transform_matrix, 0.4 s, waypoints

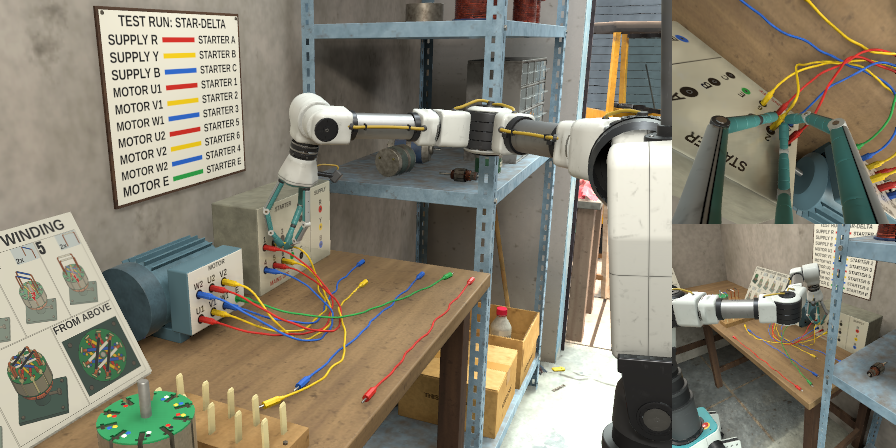R 735 -293 113, 25 -1 -97, -10 99 -4, 8, tips 0 -17 199, 7 3 198, -5 3 197. Base. Camera 74 900 533, 40 -88 -27, -91 -41 -1
matrix: -0.963 -0.097 0.253 0.735 -0.103 0.995 -0.011 -0.293 -0.251 -0.037 -0.967 0.113; gripper: 0.008; thumb: 0.000 -0.017 0.199; index: 0.007 0.003 0.198; middle: -0.005 0.003 0.197
base: 0.000 0.000 0.000

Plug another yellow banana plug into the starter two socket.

matrix: -0.930 -0.079 0.360 0.734 -0.090 0.996 -0.014 -0.295 -0.357 -0.046 -0.933 0.110; gripper: 0.012; thumb: 0.000 -0.018 0.199; index: 0.009 0.004 0.198; middle: -0.008 0.004 0.198
